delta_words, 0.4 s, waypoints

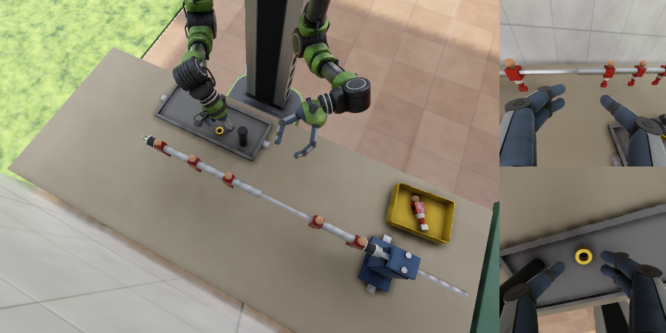R -113 836 462, 0 100 0, -80 0 60, 51, tips 0 -35 145, 12 34 146, -12 34 146. L 109 710 325, -58 34 -74, -79 0 62, 51, tips 0 35 145, 12 -34 147, -12 -34 147. Base. Camera 889, -1 94 35, 100 1 0

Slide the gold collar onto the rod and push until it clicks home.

R down 5 near 1 tipaway 0 close 4t500503500i500497500m500497500 L right 0 tipaway 0 open 1t500500500i500499500m500500500 B500500500
